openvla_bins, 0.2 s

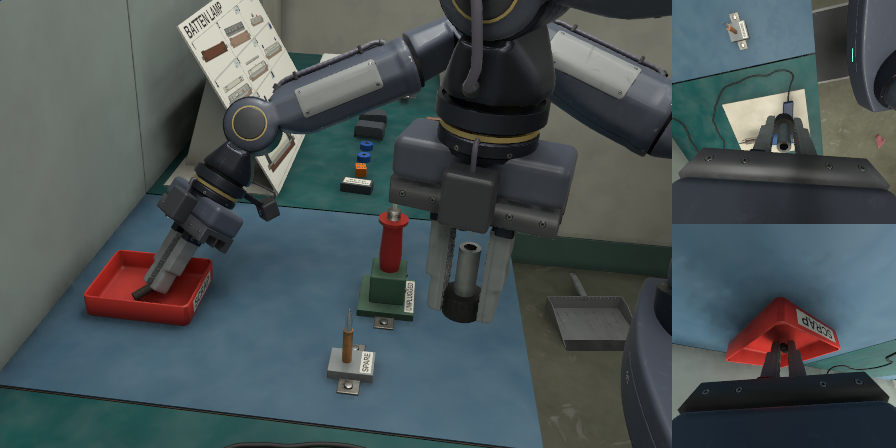R -221 69 888, -53 85 1, 62 40 -68, 10. L 92 52 515, -4 87 48, 92 22 -33, 25. Base. Camera 524, 4 -87 -48

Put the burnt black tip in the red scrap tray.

128 129 129 128 129 128 69 128 128 128 128 128 128 1 128 128 128
